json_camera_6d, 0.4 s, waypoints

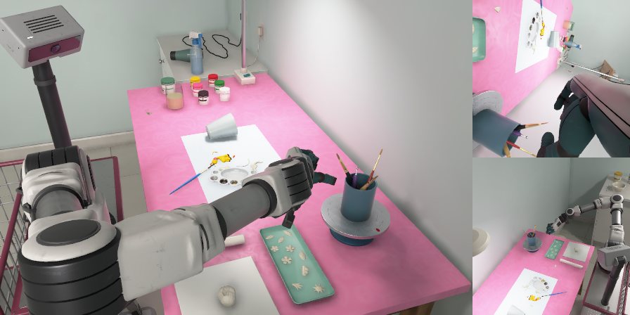R 191 32 923, 81 8 58, -52 -38 77, 25, tips 17 19 107, 16 75 107, 6 44 74, -10 40 66. Camera 1518, -1 -84 -54
{"arm": {"position": [0.191, 0.032, 0.923], "rotation": [-0.283, 0.922, 0.266, -0.517, -0.380, 0.767], "gripper": 0.025, "thumb": [0.017, 0.019, 0.107], "index": [0.016, 0.075, 0.107], "middle": [0.006, 0.044, 0.074], "ring": [-0.010, 0.040, 0.066]}}

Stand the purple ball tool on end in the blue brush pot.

{"arm": {"position": [0.186, 0.030, 0.918], "rotation": [-0.283, 0.922, 0.266, -0.519, -0.380, 0.765], "gripper": 0.026, "thumb": [0.017, 0.019, 0.107], "index": [0.016, 0.075, 0.107], "middle": [0.006, 0.044, 0.074], "ring": [-0.010, 0.040, 0.065]}}
